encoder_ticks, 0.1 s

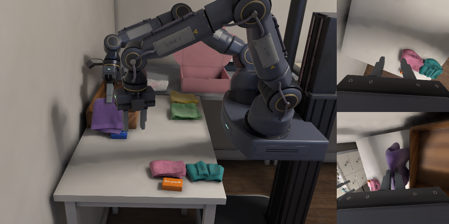R joints -3 63 17 54 -1 61 12, 632 18 903, 0 57 -82, -1 -82 -57, 9. L joints 7 30 1 87 -18 60 -68, 515 278 932, 3 -8 -100, -94 -34 0, 40. Torso joints 480. Base. Camera 440 1113 1371, -3 -91 -42, -100 2 3
2009,2761,2237,2667,2042,2739,2180,9,2124,2391,2061,3039,1843,2736,1275,40,480,0,0,2048

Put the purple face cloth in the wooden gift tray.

2045,2758,2249,2692,2051,2722,2146,5,2124,2391,2061,3039,1843,2736,1276,40,480,0,0,2048
